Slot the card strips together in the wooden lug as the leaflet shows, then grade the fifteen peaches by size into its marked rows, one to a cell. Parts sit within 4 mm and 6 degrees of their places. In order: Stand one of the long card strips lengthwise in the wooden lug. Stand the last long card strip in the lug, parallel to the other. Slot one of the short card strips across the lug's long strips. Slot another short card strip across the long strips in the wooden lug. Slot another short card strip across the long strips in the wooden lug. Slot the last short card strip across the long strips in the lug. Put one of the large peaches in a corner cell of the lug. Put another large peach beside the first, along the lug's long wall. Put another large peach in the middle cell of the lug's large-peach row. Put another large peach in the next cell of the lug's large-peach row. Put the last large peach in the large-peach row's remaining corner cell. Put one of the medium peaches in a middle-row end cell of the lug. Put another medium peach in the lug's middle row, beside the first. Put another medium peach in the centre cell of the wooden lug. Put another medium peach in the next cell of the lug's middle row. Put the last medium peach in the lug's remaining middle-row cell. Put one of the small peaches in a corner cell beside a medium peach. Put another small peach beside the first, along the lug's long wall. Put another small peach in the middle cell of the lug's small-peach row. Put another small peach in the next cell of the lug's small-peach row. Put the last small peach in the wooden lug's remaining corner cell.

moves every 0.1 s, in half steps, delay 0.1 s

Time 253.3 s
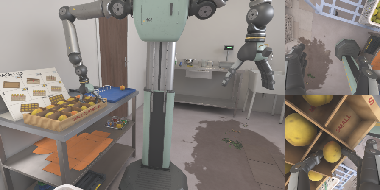C516 R415593516518598507591480535042t500469645i523587641m500528646r477587642e383452533 L598530400500600500402500519126t500576645i523426647m500426647r477426647e638406439

hold
Rt500506499i500501500m500490498r500501499
Rt500499500m500499500r500501500
Rm500501500
Rr500501499
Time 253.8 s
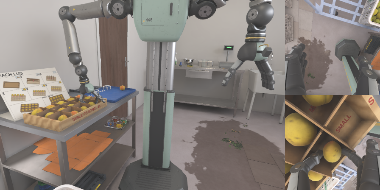C516 R415593516518598507591480535044t500468645i523587641m500529647r477586642e383452533 L598530400500600500402500519126t500576645i523426647m500426647r477426647e638406439

Rt500499500m500501500
hold
R499490502m500502500
R496474499t500499500
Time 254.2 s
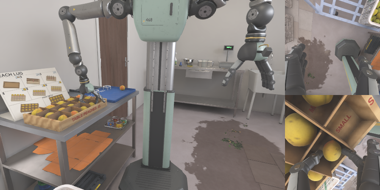C516 R415592516518598507591480535046t500467645i523588641m500530647r477586641e382451533 L598530400500600500402500519126t500576645i523426647m500426647r477426647e638406439

R498452501t500497500i500501499m500504500r500503498
R500432506t500494500i500508494m500506500r500509494
R506434524500498500500t500494500i500511492m500506500r500512491
R514452549500496500500i500512491m500505500r500511492
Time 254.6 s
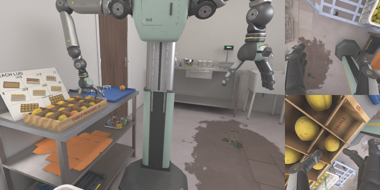C516 R414581517518598507591481536053t500464645i523591638m500535647r477591638e381441529 L598530400500600500402500519126t500576645i523426647m500426647r477426647e638406439

R521474576501496498500r500508493
R525490593501494498500i500505496r500505495
R527498602500494500500
R528498607498494499500r500502498
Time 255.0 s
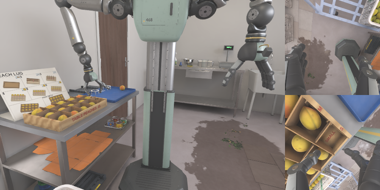C516 R419577534518598509590480539060t500461645i523602630m500538647r477598633e382433526 L598530400500600500402500519126t500576645i523426647m500426647r477426647e638406439

R526498604498492499500r500502498
R528500605500492500500r500505496
R529500603499494502500
R528498605499494502500
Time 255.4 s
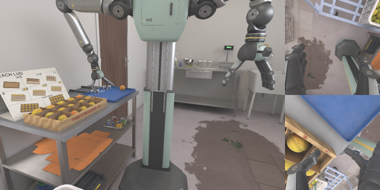C516 R426577560518598509587480544060t500461645i523602629m500538647r477599632e382440531 L598530400500600500402500519126t500576645i523426647m500426647r477426647e638406439

R526498604500494500500
R529500603500494500500
R527500602500494500500
R528498605500492500500
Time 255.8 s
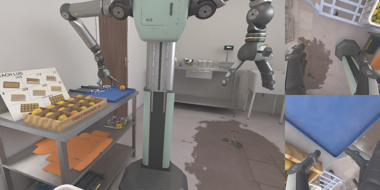C516 R432577582518598510585480548060t500461645i523602629m500538647r477602630e384449540 L598530400500600500402500519126t500576645i523426647m500426647r477426647e638406439

R528498605500492500500
R529500603500494500500
R528500605499494502500
R528500605499494502500
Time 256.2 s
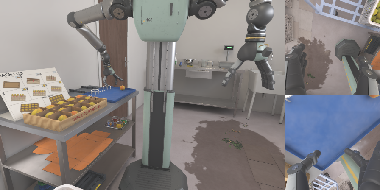C516 R438577605517598511583480553060t500461645i523602629m500538647r477602630e389459552 L598530400500600500402500519126t500576645i523426647m500426647r477426647e638406439

R529498603500494500500
R528498605500492500500e543542557
R527500602500492500500e549540558
R527502600500494500500e555542558
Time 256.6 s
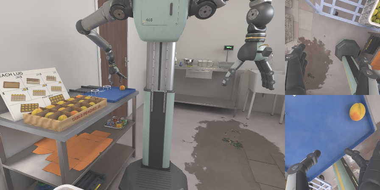C516 R443577625517598511580480557060t500461645i523602629m500538647r477602630e396466562 L598530400500600500402500519126t500576645i523426647m500426647r477426647e638406439

R528498605502494501500e563540560
R529500603501494502500e572532564
R526504596501494502500e577526562
R522512580500494500500e576528551
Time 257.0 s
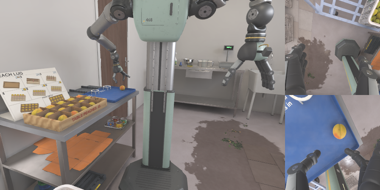C516 R450577650516598512577480560060t500461645i523602629m500538647r477602630e415475579 L598530400500600500402500519126t500576645i523426647m500426647r477426647e638406439

R514524555
R505532526
R499526510
R499514502
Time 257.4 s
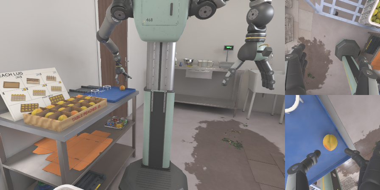C516 R452583658516598512576480562060t500461645i523602629m500538647r477602630e424479585 L599530401500600499402500519126t500576645i523426647m500426647r477426647e638406439

hold
hold
hold
R499510502
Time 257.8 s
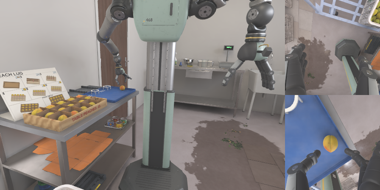C516 R452584658516598512576480562060t500461645i523602629m500538647r477602630e425479585 L598530400500600499402500519126t500576645i523426647m500426647r477426647e638406439

R497524503502498501500
R499538504
R501546504t500502500m500498500
R503542505t500505500m500495500
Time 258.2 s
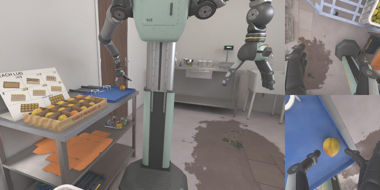C516 R452591659516598513576480562060t500461645i523602629m500538647r477602630e431483586 L598530400500600500402500519126t500576645i523426647m500426647r477426647e638406439

R505530503t500509500m500491500
R503516503t500511500m500489500
Rt500505500m500496500
R498500499t500504499m500493498r500500499
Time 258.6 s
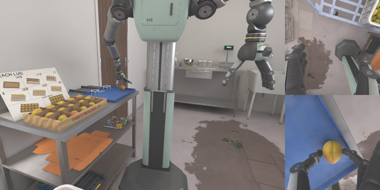C516 R453596660515598513576480562046t500468645i523602629m500531647r477602630e436485588 L599530400500600499402500519126t500576645i523426647m500426647r477426647e638406439

Rt500508498i500496503m500485496r500497502
Rt500512497i500493506m500479494r500494505
Rm500481495r500494505
Rt500514497i500494505m500480495r500495504
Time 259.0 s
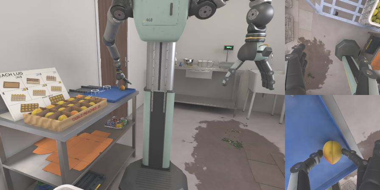C516 R453596659515598513576480562043t500468645i523598633m500529646r477595636e435485588 L598530400500600499402500519126t500576645i523426647m500426647r477426647e638406439

R500498500i500494505r500496503
R500484500t500514497i500494505
R500464500r500497502
R497438495
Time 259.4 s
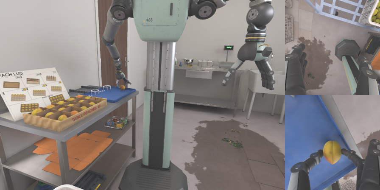C516 R453592659515598513576480562041t500470645i523590639m500528646r477590639e432483587 L598530401500600499402500519126t500576645i523426647m500426647r477426647e638406439

R497420487498502499500
R492418469
R487430447500504500500e419472454
R480452420500506500500e416478441
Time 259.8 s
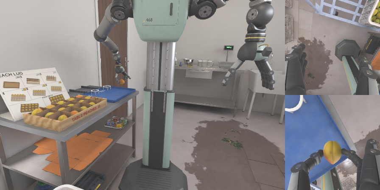C516 R451577655515598513576480561041t500470645i523588641m500528646r477589640e420477583 L598530401500600499402500519126t500576645i523426647m500426647r477426647e638406439

R477472405498508499500e421478432
R477488399498508499500
R477498399498508499500
R476502396499508498500
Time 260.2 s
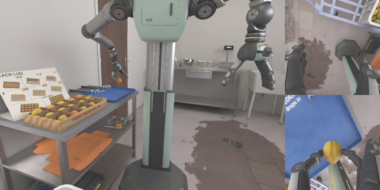C516 R445572631515598512580480557041t500470645i523588641m500528646r477589640e399470565 L598530400500600499402500519126t500576645i523426647m500426647r477426647e638406439

R476502396501508498500
R476500396500508500500
R477500399498508499500
R475500398498508499500
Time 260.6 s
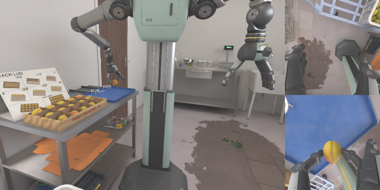C516 R440572608517598511583480552041t500470645i523588641m500528646r477589640e389460551 L598530400500600499402500519126t500576645i523426647m500426647r477426647e638406439

R475500398500508500500
R477500401500508500500
R477500401498508499500
R475500398498508499500
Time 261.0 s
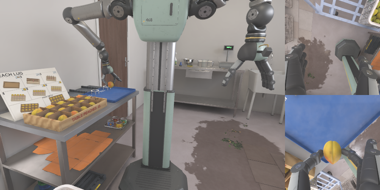C516 R434572585517598510586480547041t500470645i523588641m500528646r477589640e384448540 L598530400500600500402500519126t500576645i523426647m500426647r477426647e638406439

R475502398500508500500
R475500400500508500500
R477500401501508498500
R477500399501508498500
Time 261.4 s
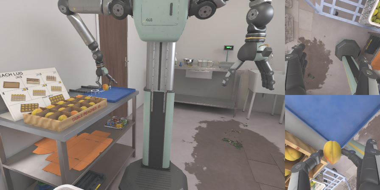C516 R428572562518598509589480542041t500470645i523588641m500528646r477589640e382436532 L598530400500600500402500519126t500576645i523426647m500426647r477426647e638406439

R477500401500508500500
R477506405498508499500
R480518412498506499500
R483540438500504500500
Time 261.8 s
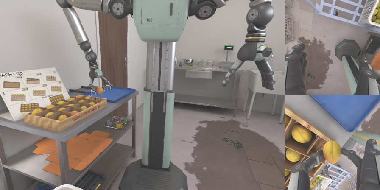C516 R423574540519598508591480537041t500470645i523588641m500528646r477589640e382432530 L598530400500600500402500519126t500576645i523426647m500426647r477426647e638406439

R491560464
R500568485
R504566499
R507550504
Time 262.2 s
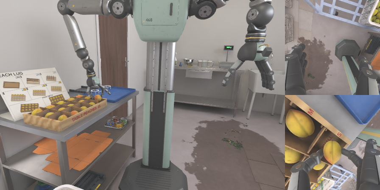C516 R422588535519598508591479536041t500470645i523588641m500528646r477589640e382445534 L598530400500600500402500519126t500576645i523426647m500426647r477426647e638406439

R507534504
R505516503
hold
hold
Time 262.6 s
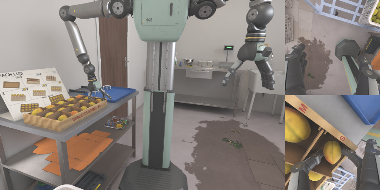C516 R423593535519598508591480536041t500470645i523588641m500528646r477589640e383451535 L598530400500600500402500519126t500576645i523426647m500426647r477426647e638406439

hold
Rt500507499i500501500m500490498
Rt500501500m500499500
Rt500499500m500501500
hold
Rt500499500i500498501m500500499
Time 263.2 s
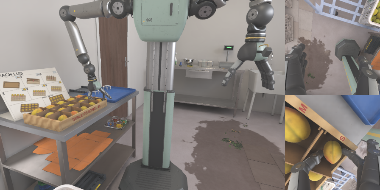C516 R423593536519598508591480536044t500468645i523588640m500530647r477589640e383451535 L598530400500600500402500519126t500576645i523426647m500426647r477426647e638406439

Rt500499500
R500490500i500498502
R496472499
R496448501t500496499i500499501m500503500
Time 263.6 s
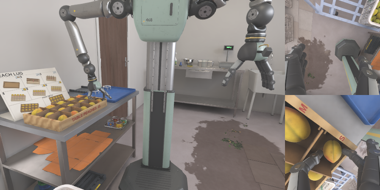C516 R423592535519598508591480536045t500467645i523586642m500531646r477589640e382448534 L598530400500600500402500519126t500576645i523426647m500426647r477426647e638406439

R499422502500502500500t500493500i500509494m500507501r500507495
R504406516499502504500t500490500m500510501r500510492
R510408540498502506500t500489500i500513490m500512500r500510492e507414483
R515414562496502509500t500488500m500512500r500507494
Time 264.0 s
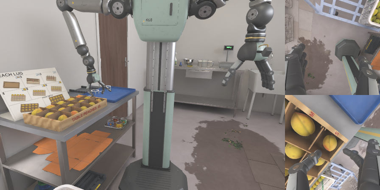C516 R422574538517598508592482535059t500461645i523593637m500538647r477595636e383429530 L598530400500600500402500519126t500576645i523426647m500426647r477426647e638406439

R515426576493502513500t500487500i500507494m500512500r500506495
R517432585494502513500t500487500i500504497m500512500
R515436583494504513500t500487500i500504496m500512500
R511446567495502511500t500486500i500504496m500512500
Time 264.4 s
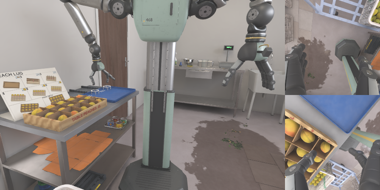C516 R426558554508600504594491534087t500447645i523599632m500552647r477602630e384423528 L598530400500600500402500519126t500576645i523426647m500426647r477426647e638406439

R510460550496502507500t500488500i500503497m500512500
R507478529497502505500t500487500m500512500
Rt500488500m500512500
R501498504t500493500m500509499
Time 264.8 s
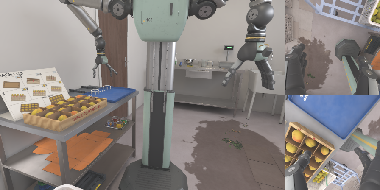C516 R427551563503600501595497532117t500432645i523602629m500567647r477602629e383425530 L598530400500600500402500519126t500576645i523426647m500426647r477426647e638406439

hold
Rt500497500m500501500
hold
R501500502
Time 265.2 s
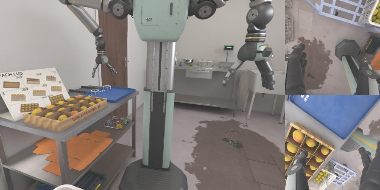C516 R427551563503600501595497532126t500425645i523602629m500574647r477602629e383425530 L598530400500600500402500519126t500576645i523426647m500426647r477426647e638406439

hold
hold
hold
hold
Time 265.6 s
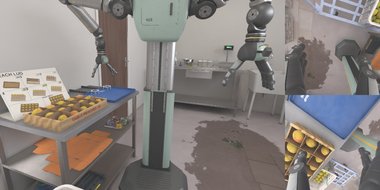C516 R427551563503600501595497532126t500424645i523602629m500574647r477602629e383425530 L598530400500600500402500519126t500576645i523426647m500426647r477426647e638406439

hold
hold
hold
hold
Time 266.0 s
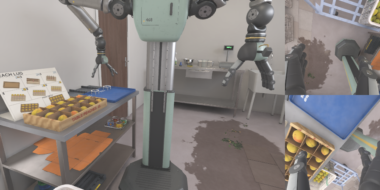C516 R427551563503600501595497532126t500424645i523602629m500574647r477602629e383425530 L598530400500600500402500519126t500576645i523426647m500426647r477426647e638406439

done
